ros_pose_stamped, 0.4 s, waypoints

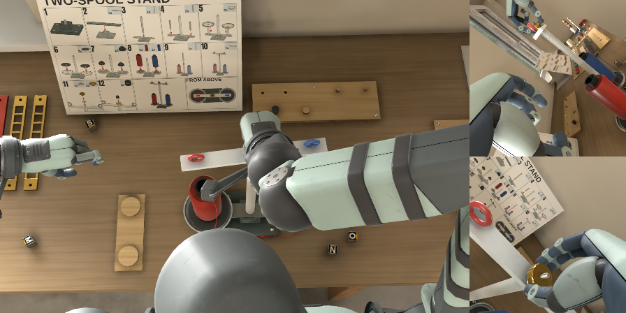R 371 1 1162, -1 0 -100, 100 9 -1, 22, tips 13 22 104, 20 56 105, 5 57 105, -9 36 47. L 382 281 1072, 9 -42 -91, -19 89 -42, 23, tips 14 -14 91, 14 -64 91, 5 -36 62, -8 -34 55. Base. Camera 77 30 1935, 35 0 -94, -3 -100 -1
right_pose: {position: {x: 0.3710, y: 0.0009, z: 1.1615}, orientation: {x: -0.674, y: -0.738, z: 0.003, w: 0.001}}
right_gripper: {position: 0.0219}
right_thumb: {thumb_x: 0.0133, thumb_y: 0.0220, thumb_z: 0.1041}
right_index: {index_x: 0.0198, index_y: 0.0561, index_z: 0.1051}
right_middle: {middle_x: 0.0051, middle_y: 0.0570, middle_z: 0.1051}
right_ring: {ring_x: -0.0091, ring_y: 0.0358, ring_z: 0.0471}
left_pose: {position: {x: 0.3819, y: 0.2811, z: 1.0715}, orientation: {x: -0.101, y: 0.971, z: -0.216, w: 0.023}}
left_gripper: {position: 0.0231}
left_thumb: {thumb_x: 0.0136, thumb_y: -0.0143, thumb_z: 0.0905}
left_index: {index_x: 0.0136, index_y: -0.0639, index_z: 0.0914}
left_middle: {middle_x: 0.0052, middle_y: -0.0362, middle_z: 0.0621}
left_ring: {ring_x: -0.0082, ring_y: -0.0339, ring_z: 0.0552}
base: {forward: 0.0000, left: 0.0000, turn_left: 0.000}

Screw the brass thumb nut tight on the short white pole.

right_pose: {position: {x: 0.3714, y: 0.0011, z: 1.1620}, orientation: {x: -0.802, y: -0.597, z: 0.000, w: 0.003}}
right_gripper: {position: 0.0227}
right_thumb: {thumb_x: 0.0137, thumb_y: 0.0211, thumb_z: 0.1042}
right_index: {index_x: 0.0198, index_y: 0.0571, index_z: 0.1051}
right_middle: {middle_x: 0.0051, middle_y: 0.0581, middle_z: 0.1052}
right_ring: {ring_x: -0.0081, ring_y: 0.0344, ring_z: 0.0482}
left_pose: {position: {x: 0.3824, y: 0.2802, z: 1.0718}, orientation: {x: -0.106, y: 0.971, z: -0.215, w: 0.020}}
left_gripper: {position: 0.0242}
left_thumb: {thumb_x: 0.0135, thumb_y: -0.0144, thumb_z: 0.0905}
left_index: {index_x: 0.0132, index_y: -0.0640, index_z: 0.0918}
left_middle: {middle_x: 0.0052, middle_y: -0.0362, middle_z: 0.0622}
left_ring: {ring_x: -0.0082, ring_y: -0.0339, ring_z: 0.0553}
base: {forward: 0.0002, left: 0.0004, turn_left: 0.000}
